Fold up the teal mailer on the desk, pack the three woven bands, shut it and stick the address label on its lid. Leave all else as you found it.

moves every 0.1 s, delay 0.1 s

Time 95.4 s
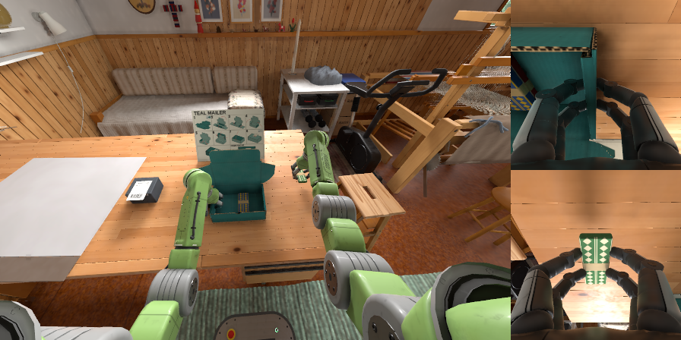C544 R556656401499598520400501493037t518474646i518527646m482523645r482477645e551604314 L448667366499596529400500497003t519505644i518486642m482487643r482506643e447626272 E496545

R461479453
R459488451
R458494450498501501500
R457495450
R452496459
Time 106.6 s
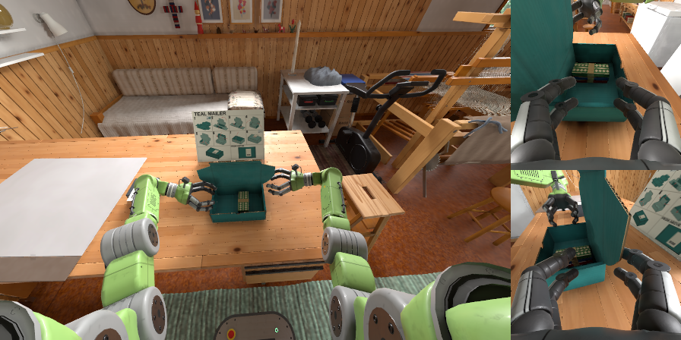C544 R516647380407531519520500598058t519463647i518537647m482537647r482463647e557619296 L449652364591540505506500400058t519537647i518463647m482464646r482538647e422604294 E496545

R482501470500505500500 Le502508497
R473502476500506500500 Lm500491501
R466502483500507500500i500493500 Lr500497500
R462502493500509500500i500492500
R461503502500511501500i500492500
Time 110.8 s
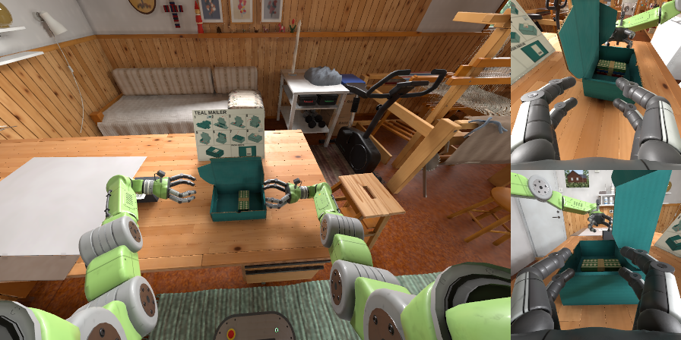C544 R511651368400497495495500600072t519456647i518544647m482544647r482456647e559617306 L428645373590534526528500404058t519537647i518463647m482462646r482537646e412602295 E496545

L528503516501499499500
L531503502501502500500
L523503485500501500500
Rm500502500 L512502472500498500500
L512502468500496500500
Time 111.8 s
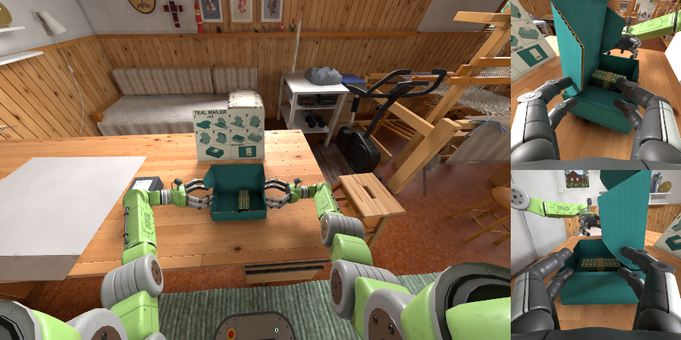C544 R511651368400497495495500600073t519456647i518544647m482544647r482456647e559617306 L449645365586531539541500409062t519537647i518459646m482462646r482537646e430614273 E496545

Rm500502500 L535503514500488499500i500509500
L530503522500487500500i500507500
L522502529500489500500
L514502528500492500500
L501502505500500500500i500498501
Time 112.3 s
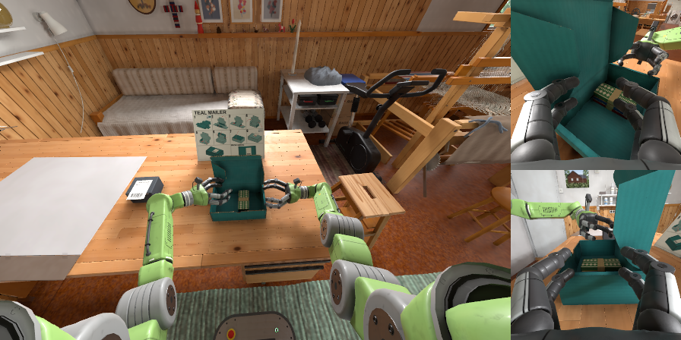C544 R511651368400497495495500600073t519456647i518545647m482545647r482456647e559617306 L464645373576531557560500420052t519537647i518468646m482462646r482537646e439618265 E496545

L489502479500507500500i500496501
Rm500502499r500500499 L476502471500513500500i500495501
L468502475500516500500i500495500
L462502484500516500500i500496500
L461503491500514500500i500497500
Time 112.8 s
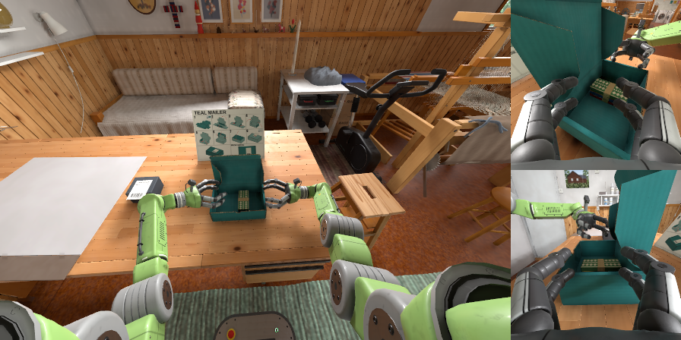C544 R511651368400497495495500600073t519456647i518545647m482545646r482457646e559617306 L457645366583531547549500413055t519537647i518465647m482463646r482537646e435617267 E496545

Rm500502500 L474502497500509500500i500499500
L490502500
Rm500503501
Rr500501501 L501501500
hold
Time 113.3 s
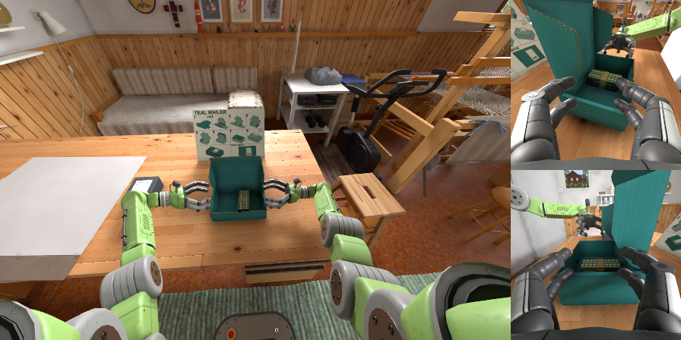C544 R511651368400497495495500600073t519456647i518545647m482544646r482455646e559617306 L446646363588530536537500407058t519537647i518463647m482463646r482537646e428614275 E496545

hold
L493484510491496492500
L485466518482492485500e488486514
L481457522479490482500e487485515
L483458523478490481500e488488514
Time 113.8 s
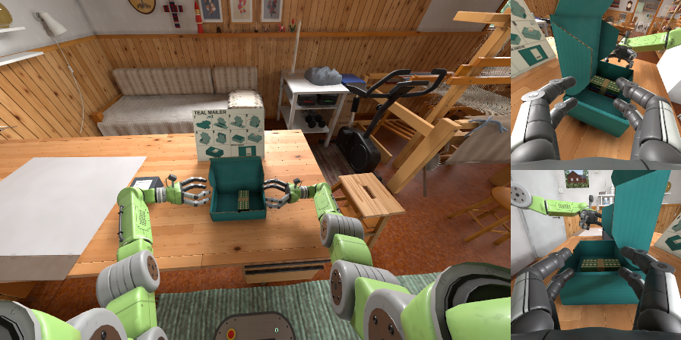C544 R511651368400497495495500600073t519456647i518545647m482544647r482456647e559617306 L443638366589526537541485410058t519537647i518463647m482463646r482537646e425611278 E496545

Re499503497 L489464525477493483500e488489519
L496471526475497485500
L501476528473500485500
L502478529473501486500
L502478529473501486500
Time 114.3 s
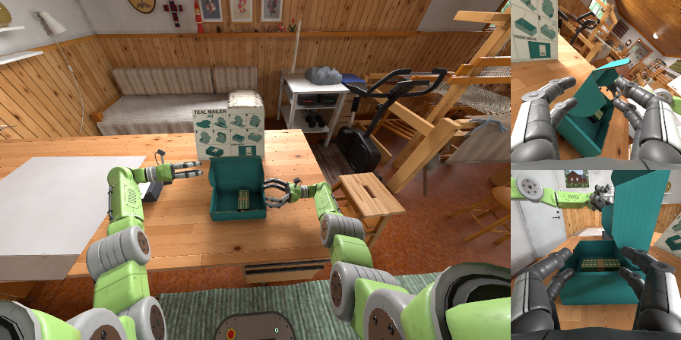C544 R511650368400497495495500600073t519456647i518545647m482544647r482456647e559617306 L439619379592515536537437432058t519537647i518463647m482463646r482537646e419601290 E496545

L504479526475501488500
Rm500503500 L514487518483500492500
Rr500500499 L526496510492500497500
R500513496m500504500 L534501505
L534501501501500500500
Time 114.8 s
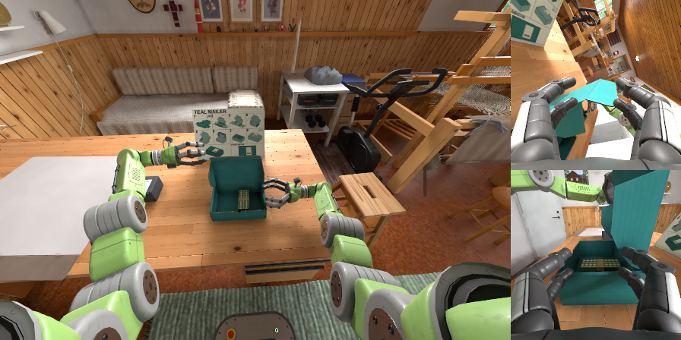C544 R511650368400497495495500600073t519456647i518545647m482544647r482455647e559617305 L445610389595510529522411459058t519537647i518463647m482463646r482537646e418591303 E496545

Rr500501500 L528504490508501502500
L520506478515503504500
L513507468521505506500
L509509463525507507500
Rm500504500 L507513465526508507500
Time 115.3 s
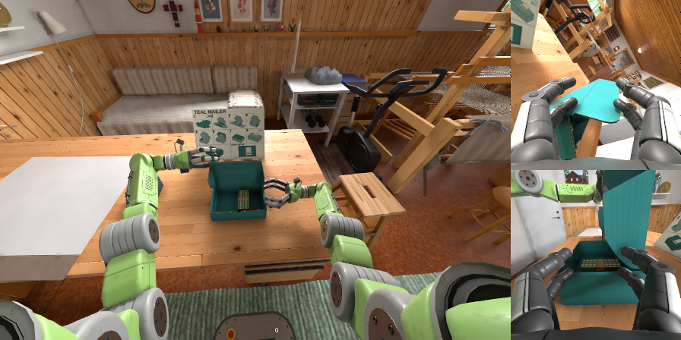C544 R511650368400497495495500600073t519456647i518545647m482544647r482455646e559617305 L457611381595511528525422443058t519537647i518463647m482463646r482537646e426599293 E496545

L506517469527508506500
L505519472527508506500
L504520474527507506500
L502518479527506506500
L501518484527506506500m500501501
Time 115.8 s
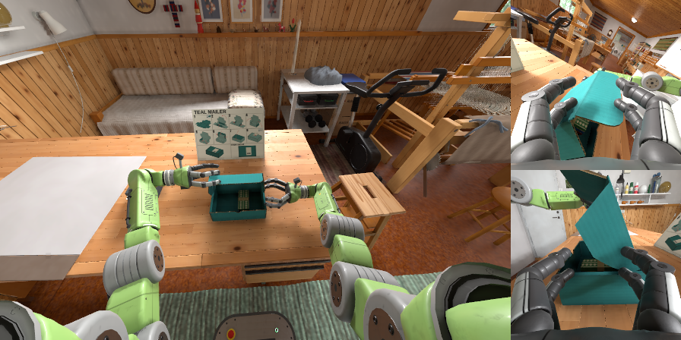C544 R511650368400497495495500600073t519456647i518545647m482544647r482456647e559617306 L460617365597510522524462411058t519537647i518463647m482462646r482538646e429608281 E496545

L500518488527505506500r500498501
L500519490527505506500m500501500
L499521491528505506500r500497500
L498523494527505505500r500496500
L498528501521505504500m500499500r500495499
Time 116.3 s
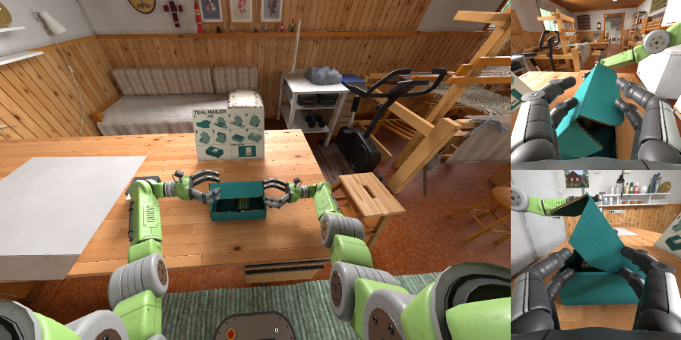C544 R511650368400497495495500600073t519456647i518545647m482545647r482456647e559617306 L460625358598510519518511402058t519537647i518463647m482464647r482539647e431615276 E496545

Rr500499500 L497532507515504503500
L496533508508504502500r500494499
L497531506503503502500
L498527498500502501500r500495499
Rm500502500r500499500 L499524490498501501500
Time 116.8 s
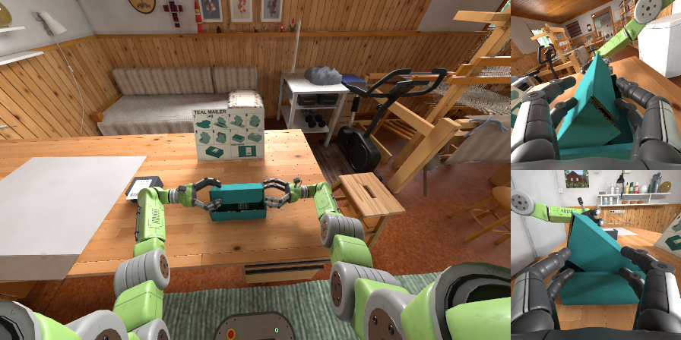C544 R511650368400497495495500600073t519456647i518545647m482545647r482456647e559617306 L460639358599510514510534407058t519537647i518463647m482462647r482538647e429619281 E496545

L500519484496501500500m500502500r500494499
L500516482m500505499
L499515479506501501500m500509499
Rr500499500 L498516477517502503500m500511499r500501500
L498518483519502503500m500511499r500504501
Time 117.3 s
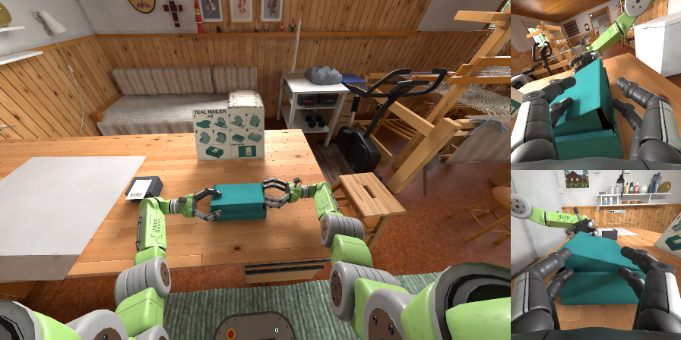C544 R511650368400497495495500600073t519456647i518545647m482544647r482455647e559617306 L459648350599510513508535407058t519537647i518463647m482457647r482533646e430622276 E496545

L499519491514502502500m500510499
L500518497510501501500m500509499
L500514500508501501500r500501500
L500509501
hold
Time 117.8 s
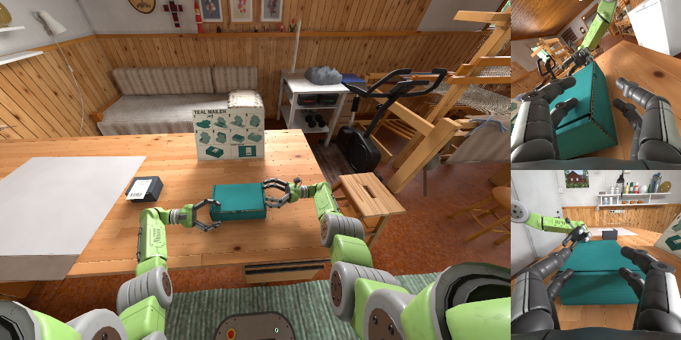C544 R511650368400497495495500600073t519456647i518545647m482544647r482456647e559617306 L459656345599510513505558419058t519537647i518463647m482464646r482537647e430627272 E496545

Rm500503500 L501503500500500501500
Rm500503500 Lm500504500
Rm500503499 L500502501
Lm500503500
R500504497e499507492 L498494500t500494500i500506500m500501500r500494500
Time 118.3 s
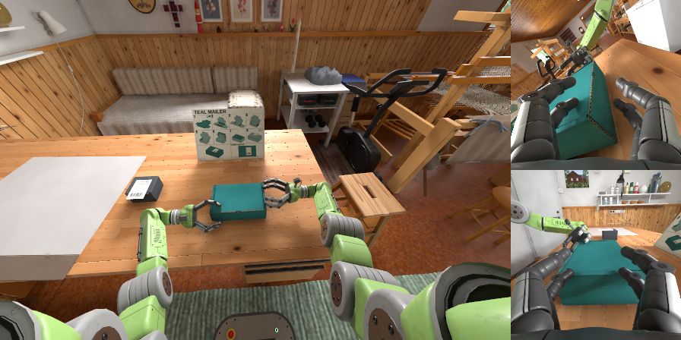C544 R511650368400497495495500600073t519456647i518545647m482544647r482456647e559617306 L459656345599511513504560420058t519537647i518463647m482465646r482537647e430627272 E496545

R502488497e498509484 L493480498t500489500i500511500m500499500r500489500e500497498
R503476500501501494500t500505500i500495500m500494501r500504500 L480472498500498501500t500488500i500512500r500488500
R502474504503503485500t500511500i500489500m500487501r500511500 L464475498501494502500t500495499i500505499m500502500r500495499
R501479506504504478500t500512500i500488500m500487501r500512500 L450480499502491504500t500493498i500511497m500516498r500489497
R500483509505505475500t500512500i500488500m500488500r500512500e497495495 L442483502501489505500t500497500i500503500m500502500r500497500e479484502
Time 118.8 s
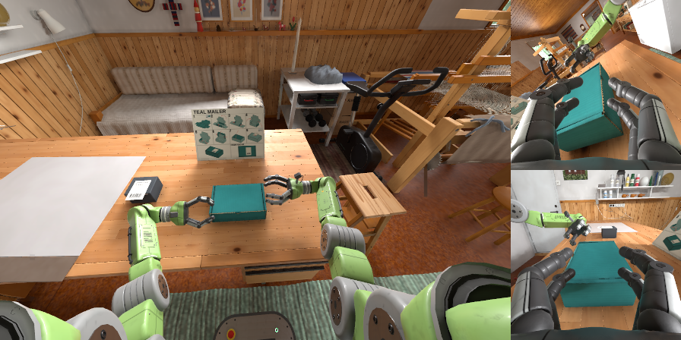C545 R511644367400508496496500600063t519461647i518540647m482541647r482460647e557620296 L450648343598513517506559420035t519525647i518474647m482466646r482526647e428625268 E496545

R499486511505505473500t500512500i500488500m500488500r500512500 L440488504501486506500t500497501i500503501m500503501r500497501
R499488512505506473500t500513500i500488500m500488500r500512500 L440495506502480509500m500503501
R499487512505506473500t500506500i500489500m500488500r500511500 L441500506503476512500i500501500m500504500
R500486510505505473500t500505500i500494500m500494500r500506500 L441501505504474513500m500505500r500499500
R500486510505505473500t500502499i500498499m500498499r500502499 L441502504504473513500m500504500
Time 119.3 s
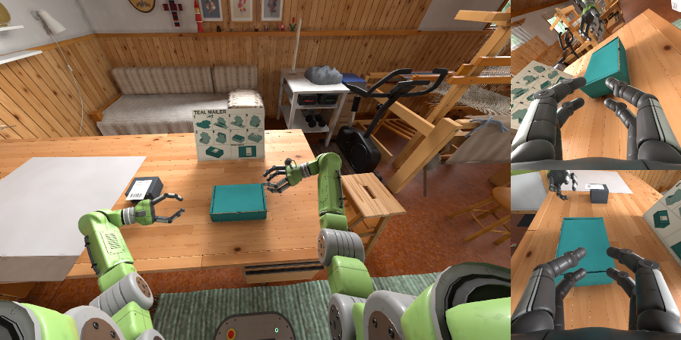C544 R512637374415553508504491600026t519479647i518522647m482522647r482478647e553616293 L419643347586525545521564426027t519521647i518478647m482475647r482522647e421623265 E496545

R499487510505506473500t500508498i500491497m500492497r500508497 L441502505503472513500
R499490509504505479500t500501500i500498500m500498500r500502500 L441503506503472513500
R500495504502502489500t500503499i500494498m500494498r500506498 L441503506503472513500
Rt500497501i500503501m500502501r500498501 L442503506504472513500
Rm500502501 L442503506504472513500
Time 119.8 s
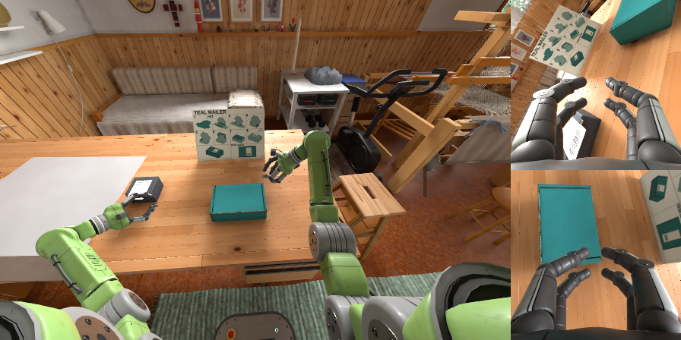C544 R513632379443580518506483598015t519484646i518515646m482516646r482484646e547611296 L387644352548536580537574444026t519521647i518479646m482479647r482521647e420627258 E496545

Rt500498501 L455503505503478511500
L477501502501488507500
L494501500
hold
hold
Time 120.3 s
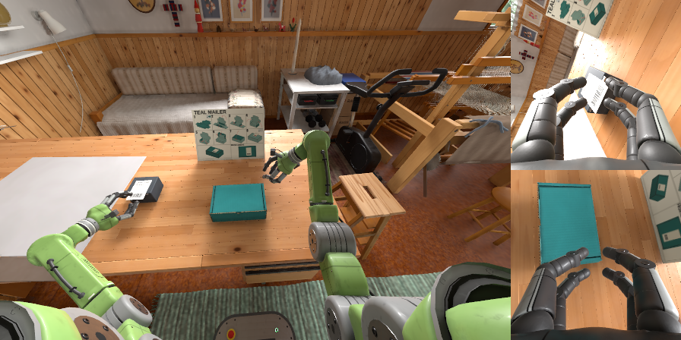C544 R512632379443580518506483598019t519482647i518518646m482518646r482483646e547611296 L368644354518538591540582458026t519521647i518479646m482479647r482521647e421629256 E496545

hold
hold
R502501498 L502500498
R502500497
hold
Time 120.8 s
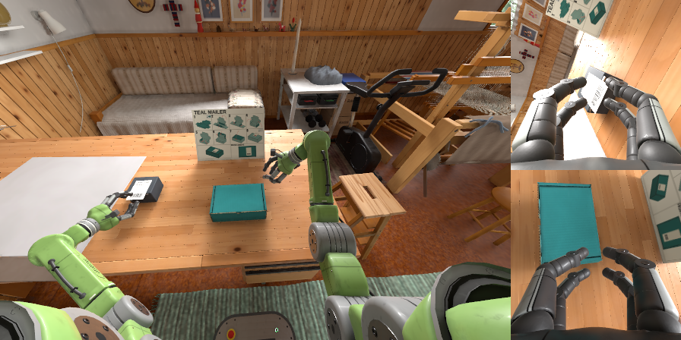C544 R513632379443580518506483598019t519482647i518518646m482518646r482483646e547611296 L368644354517538591540582458026t519521647i518479646m482479647r482521647e422629255 E496545

hold
hold
L497508502504498508500
R501501499 L493516505508496517500
L492520505509495521500
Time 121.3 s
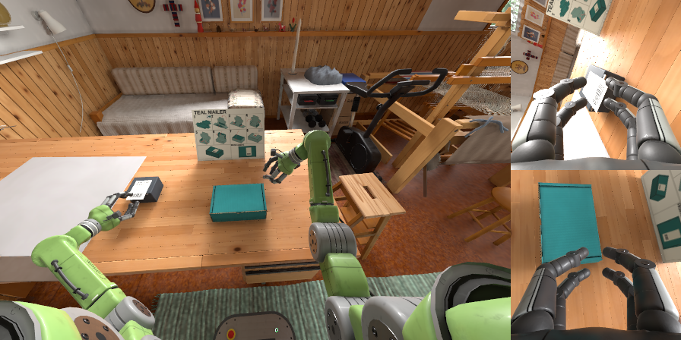C544 R513632379443580518506483598019t519482647i518518646m482518646r482483646e547611296 L367646355513536593534586462026t519521647i518479646m482479647r482521647e423630255 E496545

L491520505509495522500t500497500i500502500m500503500r500497500
L492520506509495522500t500497499i500503499m500504499r500496499
L492518507509496519500t500493498i500508498m500509497r500491497
L495513510506497512500t500499500i500499500m500501500r500499500
L497506513t500497499i500503499m500503499r500496499
